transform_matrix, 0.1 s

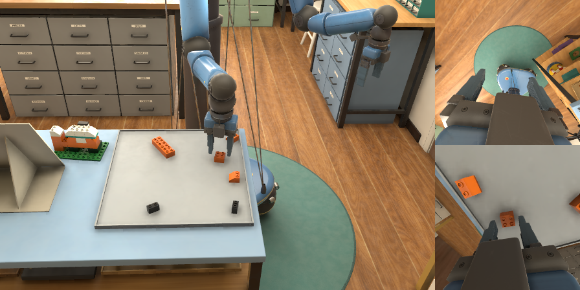R 420 -387 908, 0 0 -100, -79 -61 0, 48. L 551 217 1007, 0 0 -100, 0 -100 0, 94. Base. Camera 1158 -1093 1698, -58 55 -60, 67 74 2
right matrix: 0.608 -0.794 0.000 0.420 -0.794 -0.608 -0.001 -0.387 0.001 0.001 -1.000 0.908; gripper: 0.048
left matrix: 1.000 0.000 -0.001 0.551 0.000 -1.000 0.000 0.217 -0.001 0.000 -1.000 1.007; gripper: 0.094
base: 0.000 0.000 0.000

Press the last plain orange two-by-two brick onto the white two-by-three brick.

right matrix: 0.610 -0.792 0.000 0.419 -0.792 -0.610 -0.001 -0.387 0.001 0.001 -1.000 0.896
left matrix: 1.000 0.000 0.000 0.551 0.000 -1.000 0.000 0.217 0.000 0.000 -1.000 1.007
